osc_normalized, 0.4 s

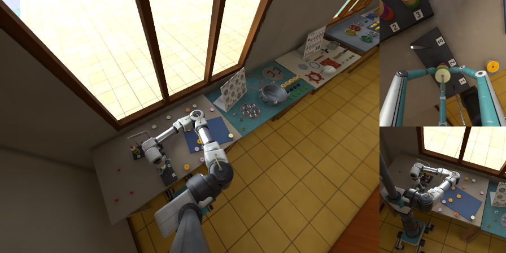R 314 22 81, 0 0 -100, -89 -46 0, 39, tips 0 -26 199, 23 13 199, -22 12 199. Base. Camera 35 -41 1093, 40 -26 -88, -55 -83 0

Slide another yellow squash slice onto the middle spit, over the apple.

[-0.001, -0.002, 0.046, 0.000, 0.000, 0.000, 0.44, 0.000, -0.042, 0.000, 0.032, 0.016, 0.001, -0.040, 0.021, 0.001, 0.000, 0.000, 0.000]
